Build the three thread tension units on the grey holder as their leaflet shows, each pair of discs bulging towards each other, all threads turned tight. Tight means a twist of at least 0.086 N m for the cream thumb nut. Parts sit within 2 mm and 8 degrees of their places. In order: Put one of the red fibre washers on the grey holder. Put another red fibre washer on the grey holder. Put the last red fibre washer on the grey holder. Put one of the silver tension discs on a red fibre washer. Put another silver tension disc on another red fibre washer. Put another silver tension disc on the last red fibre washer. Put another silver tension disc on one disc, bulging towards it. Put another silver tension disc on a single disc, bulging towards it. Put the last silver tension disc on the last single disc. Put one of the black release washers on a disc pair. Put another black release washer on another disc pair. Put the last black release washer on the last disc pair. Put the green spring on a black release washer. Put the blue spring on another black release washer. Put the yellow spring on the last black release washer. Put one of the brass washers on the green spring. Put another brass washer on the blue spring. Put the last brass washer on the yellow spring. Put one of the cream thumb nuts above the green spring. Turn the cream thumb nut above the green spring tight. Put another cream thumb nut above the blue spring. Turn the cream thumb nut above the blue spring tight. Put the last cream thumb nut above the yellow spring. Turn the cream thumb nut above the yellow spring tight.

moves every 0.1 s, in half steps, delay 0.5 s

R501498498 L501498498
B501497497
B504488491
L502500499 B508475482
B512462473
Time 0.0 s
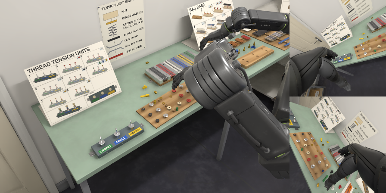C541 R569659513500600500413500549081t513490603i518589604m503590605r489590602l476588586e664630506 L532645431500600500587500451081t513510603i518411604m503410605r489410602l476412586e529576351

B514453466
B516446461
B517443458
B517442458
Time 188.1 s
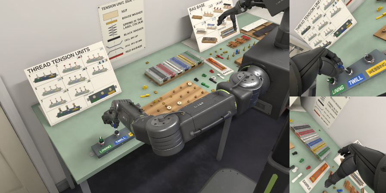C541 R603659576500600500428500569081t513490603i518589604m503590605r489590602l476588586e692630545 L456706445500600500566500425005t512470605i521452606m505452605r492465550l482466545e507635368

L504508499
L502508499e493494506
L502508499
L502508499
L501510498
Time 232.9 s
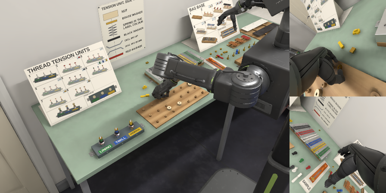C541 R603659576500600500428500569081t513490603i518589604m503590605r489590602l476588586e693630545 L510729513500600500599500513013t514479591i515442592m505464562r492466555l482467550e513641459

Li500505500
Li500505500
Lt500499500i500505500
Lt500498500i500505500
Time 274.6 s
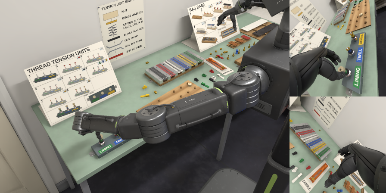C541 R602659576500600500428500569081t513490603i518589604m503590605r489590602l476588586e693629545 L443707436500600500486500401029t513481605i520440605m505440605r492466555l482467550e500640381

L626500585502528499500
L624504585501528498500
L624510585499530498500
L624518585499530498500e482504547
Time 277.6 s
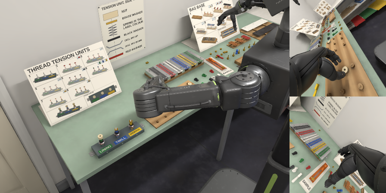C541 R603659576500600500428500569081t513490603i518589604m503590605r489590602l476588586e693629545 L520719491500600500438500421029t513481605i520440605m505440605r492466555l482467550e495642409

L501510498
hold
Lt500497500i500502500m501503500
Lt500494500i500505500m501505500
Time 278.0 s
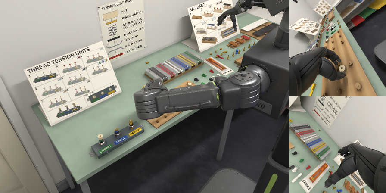C541 R603659576500600500428500569081t513490603i518589604m503590605r489590602l476588586e693629545 L519724492500600500438500421029t513481605i520440605m505440605r492466555l482467550e495645410

Lm500505500
Lt500495500i500505500m500506500
Lt500495500i500505500m500506500
Lt500495500i500505500m500506500
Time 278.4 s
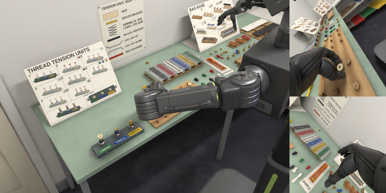C541 R603659576500600500428500569081t513490603i518589604m503590605r489590602l476588586e693629545 L519726492500600500438500421028t513481605i520440605m505440605r492466555l482467550e496646410

Lt500497499i499501500m500502499
Lt500493498i499502499m500503498r500500499l501500499
Lt501490496i499503498m500504497r500500497l501500498
hold
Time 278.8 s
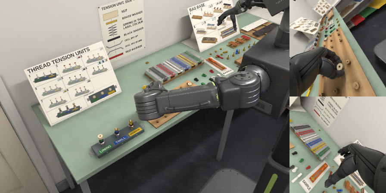C541 R603659576500600500428500569081t513490603i518589604m503590605r489590602l476588586e693629545 L519726492500600500438500421017t513475605i520446605m505447606r492466555l482467550e496646411

Lt501490497i499505499m499506498l501500498
Lt500491498i499506499r500500498l501500498
Lr500500498
hold
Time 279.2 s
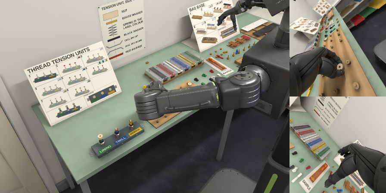C541 R603659576500600500428500569081t513490603i518589604m503590605r489590602l476588586e693629545 L520726492500600500438500421015t513474605i520447605m506448606r492466555l482467550e496646411

Lt501490497m500504498r500500498l500500498
hold
L501492498
L501484498500498500500r500499498l500499498
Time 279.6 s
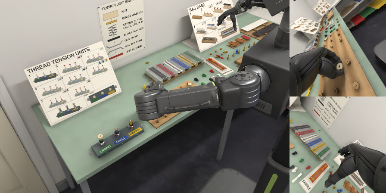C541 R603659576500600500428500569081t513490603i518589604m503590605r489590602l476588586e693629545 L519726492500600500438500421014t513474604i520447605m505449605r492466552l483467547e496646410

L499470498500484500500
L499460498500470500500
L494450493500456500500e493446483
L488446489500450500500t500490498r500499499l500499499e494446473
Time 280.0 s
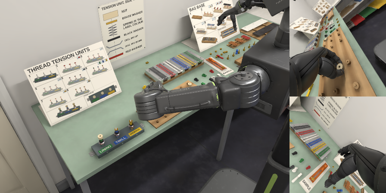C541 R603659576500600500428500569081t513490603i518589604m503590605r489590602l476588586e693629545 L519726492500600500438500421014t513474604i520447605m505449605r492467550l482467545e496646410

L478452481502448499500
L465462471502448499500
L449470460502448499500
L438474451499446498500t501490497r499499499
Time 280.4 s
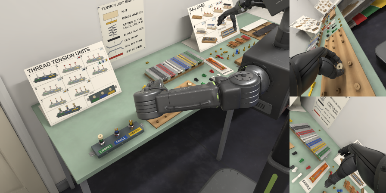C541 R603659576500600500428500569081t513490603i518589604m503590605r489590602l476588586e693629545 L519722492499600500446499416014t513474604i520447605m505448605r492466548l482466543e495642408

L429476448500446500500
L424476445500446500500
L421478441500448500500
L421476441500448500500
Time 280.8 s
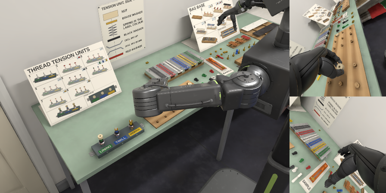C541 R603659576500600500428500569081t513490603i518589604m503590605r489590602l476588586e693629545 L516715489499600500470500405014t512474605i520447605m505448605r492465547l482465543e495636401

L420476440500448500500
L421476441500446500500
L421478441500446500500
L421482441499446502500
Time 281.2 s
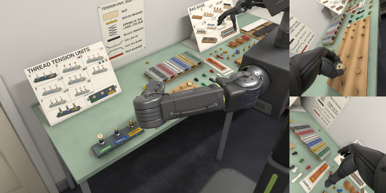C541 R603659576500600500428500569081t513490603i518589604m503590605r489590602l476588586e693629545 L505711481500600500499500400014t512474605i520447605m505448605r491464547l482465542e497636389

L420484440499448502500
L420486440501448502500
L418488440500448500500
L418492440500446500500e510494478
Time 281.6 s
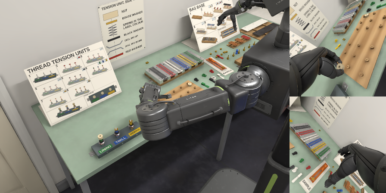C541 R603659576500600500428500569081t513490603i518589604m503590605r489590602l476588586e692630545 L492708472501600500527500404014t512474605i520447605m505448605r491464547l482465542e501636379

L418494440500446500500e510494483
L420498440499446502500e507494488
L425498442499448502500
L429498448499450502500
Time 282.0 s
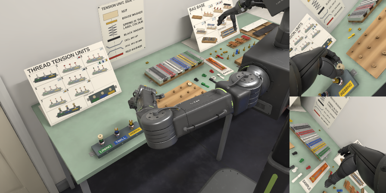C541 R603659576500600500428500569081t513490603i518589604m503590605r489590602l476588586e692630545 L480705463500600500552500415014t512474605i520447605m505448605r491464547l482465542e504636372

L439500455501462502500
L450504462
L468510474
L480514483
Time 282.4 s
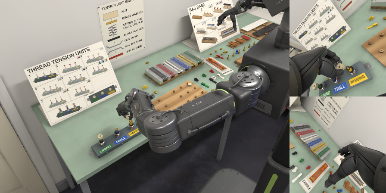C541 R603659576500600500428500569081t513490603i518589604m503590605r489590602l476588586e692630545 L467705453500600500574500433014t512474605i520447605m505448605r491464547l482465542e505635370

hold
hold
hold
hold
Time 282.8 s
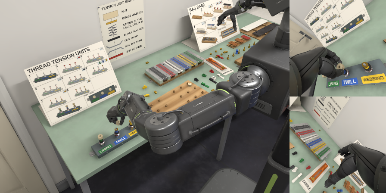C541 R603659576500600500428500569081t513490603i518589604m503590605r489590602l476588586e692629545 L458705447500600500586500449014t512474605i520447605m505448605r491464547l482465542e506635369

hold
hold
hold
L502500501
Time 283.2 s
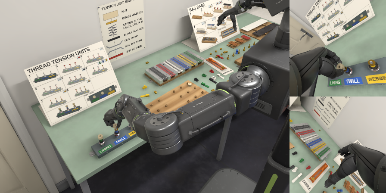C541 R603659576500600500428500569081t513490603i518589604m503590605r489590602l476588586e692629545 L456707445500600500586500449014t512474605i520447605m505448605r491464547l482465542e506635369

hold
hold
L502498499
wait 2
L503500497
L503502497
L503506497
L503508497t502490497m501504499
L501510498
L501510498
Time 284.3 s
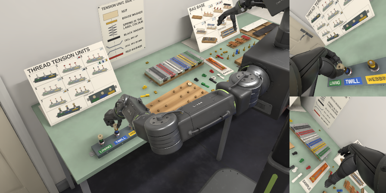C541 R603659576500600500428500569081t513490603i518589604m503590605r489590602l476588586e692629545 L456707446500600500586500449014t512474605i520447605m505448605r491464547l482465542e506635369

L502510499
L502508499
hold
hold
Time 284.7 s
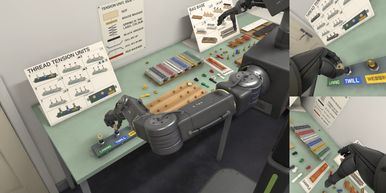C541 R603659576500600500428500569081t513490603i518589604m503590605r489590602l476588586e692629545 L457708445500600500586500449014t513474605i520447605m506448606r491464547l482465542e506636369

hold
L502502499499524498500
L502502499499548498500
L502502499500566500500
